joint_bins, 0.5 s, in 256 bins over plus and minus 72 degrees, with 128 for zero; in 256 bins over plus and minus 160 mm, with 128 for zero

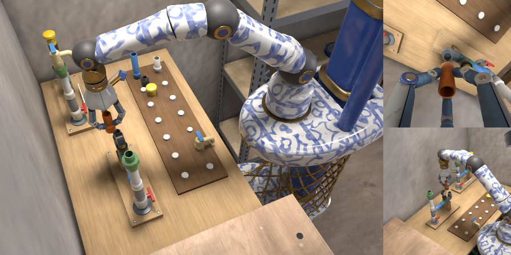R joints 4 44 -12 65 9 73 -106, 621 -106 237, -2 1 -100, 0 100 1, 20, tips 0 -18 146, 16 9 146, -15 9 145. Torso joints 554. Base. Camera 681 648 1091, -25 -58 -78, -91 40 0

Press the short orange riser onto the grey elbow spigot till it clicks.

128 126 128 136 127 122 127 10 128 125 129 132 130 130 123 130 130 128 128 128 128
